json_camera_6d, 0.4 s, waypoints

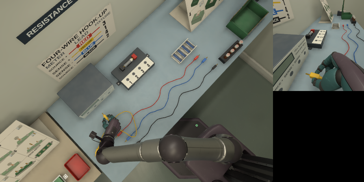R -163 148 1083, -44 -29 85, 73 -67 14, 3, tips 17 32 124, 16 57 126, 7 45 63, -10 43 56, -22 41 52. Base. Camera 1160, 0 -22 -98
{"arm": {"position": [-0.163, 0.148, 1.083], "rotation": [-0.528, -0.680, -0.509, 0.726, -0.672, 0.145], "gripper": 0.003, "thumb": [0.017, 0.032, 0.124], "index": [0.016, 0.057, 0.126], "middle": [0.007, 0.045, 0.063], "ring": [-0.010, 0.043, 0.056], "little": [-0.022, 0.041, 0.052]}, "base": [0.000, 0.000, 0.000]}

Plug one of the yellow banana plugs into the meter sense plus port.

{"arm": {"position": [-0.188, 0.127, 1.105], "rotation": [-0.541, -0.668, -0.511, 0.710, -0.688, 0.147], "gripper": 0.001, "thumb": [0.018, 0.041, 0.122], "index": [0.017, 0.049, 0.123], "middle": [0.007, 0.045, 0.064], "ring": [-0.010, 0.044, 0.056], "little": [-0.022, 0.041, 0.052]}, "base": [0.000, 0.000, 0.000]}
